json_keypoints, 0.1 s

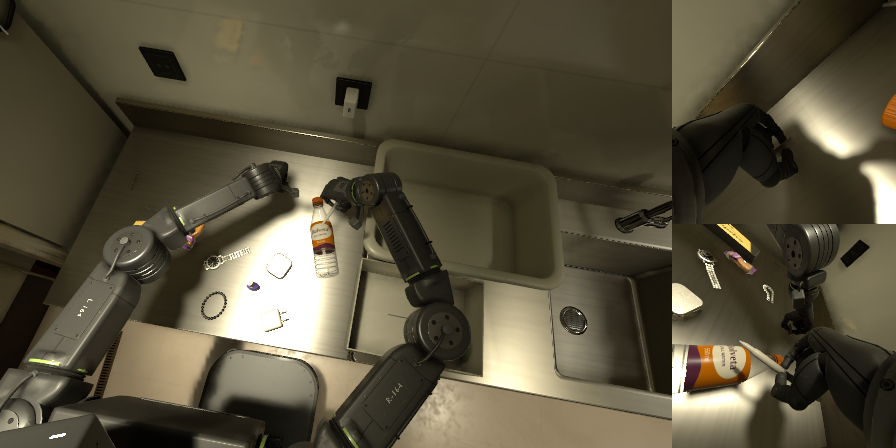R 612 -176 907, 0 0 -100, 41 91 0, 0, tips 14 29 91, 16 46 91, 6 37 52, -8 36 47, -18 35 43. L 697 -12 825, 0 0 -100, -100 -1 0, 3, tips 15 -27 90, 15 -49 92, 5 -37 54, -8 -34 49, -18 -33 44. Base. Camera 250 -205 1666, 38 2 -92, 16 -99 5
{"right": {"points": [612.3, -175.8, 1026.8, 607.7, -185.1, 906.8, 615.9, -166.5, 906.7], "thumb": [14.4, 28.6, 90.6], "index": [15.7, 45.5, 91.1], "middle": [5.5, 37.5, 52.3], "ring": [-8.3, 35.7, 47.4], "little": [-18.1, 34.6, 43.2]}, "left": {"points": [696.3, -11.8, 945.2, 685.2, -12.4, 825.2, 708.1, -12.1, 825.2], "thumb": [14.8, -27.4, 89.7], "index": [15.5, -48.8, 91.8], "middle": [5.4, -36.8, 53.9], "ring": [-8.3, -34.4, 48.7], "little": [-17.9, -33.2, 43.8]}, "base": [0.0, 0.0, 0.000]}

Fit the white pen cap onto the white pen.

{"right": {"points": [612.1, -175.8, 1026.9, 607.5, -185.0, 907.0, 615.7, -166.6, 906.9], "thumb": [14.7, 33.2, 88.9], "index": [16.7, 39.7, 87.3], "middle": [5.5, 37.5, 52.2], "ring": [-8.5, 35.0, 46.9], "little": [-17.8, 34.6, 43.3]}, "left": {"points": [695.5, -10.9, 1009.5, 685.6, -11.4, 889.5, 705.9, -11.1, 889.5], "thumb": [15.6, -31.6, 88.0], "index": [16.5, -43.0, 88.7], "middle": [5.4, -37.8, 52.3], "ring": [-8.4, -34.9, 47.8], "little": [-17.9, -34.3, 43.1]}, "base": [0.0, -0.1, 0.000]}
